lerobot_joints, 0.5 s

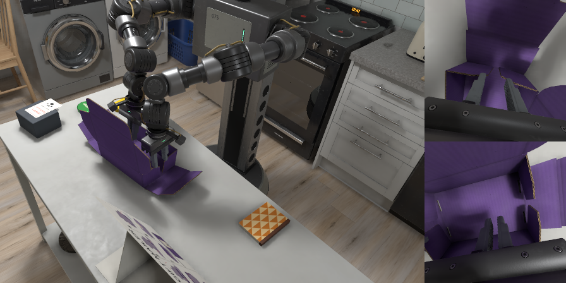R joints 100 1 -113 74 -67 5 -14, 615 -43 90, 19 1 -98, -2 -100 -2, 10. L joints 100 1 -124 56 -67 29 56, 636 116 82, -4 0 -100, 100 -2 -4, 36. Torso joints 677. Camera 1252 735 918, -63 -42 -65, -61 79 8
{"right_j1.pos": 99.7, "right_j2.pos": 1.4, "right_j3.pos": -113.0, "right_j4.pos": 74.4, "right_j5.pos": -66.8, "right_j6.pos": 5.0, "right_j7.pos": -14.2, "right_grip.pos": 9, "left_j1.pos": 99.7, "left_j2.pos": 0.5, "left_j3.pos": -124.2, "left_j4.pos": 56.0, "left_j5.pos": -67.5, "left_j6.pos": 28.6, "left_j7.pos": 56.3, "left_grip.pos": 33, "t1.pos": 676.6}

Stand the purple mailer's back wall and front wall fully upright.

{"right_j1.pos": 104.4, "right_j2.pos": 21.2, "right_j3.pos": -112.2, "right_j4.pos": 86.0, "right_j5.pos": -64.1, "right_j6.pos": 10.5, "right_j7.pos": -22.3, "right_grip.pos": 0, "left_j1.pos": 98.7, "left_j2.pos": -0.2, "left_j3.pos": -125.1, "left_j4.pos": 54.0, "left_j5.pos": -67.1, "left_j6.pos": 29.7, "left_j7.pos": 55.3, "left_grip.pos": 34, "t1.pos": 675.8}
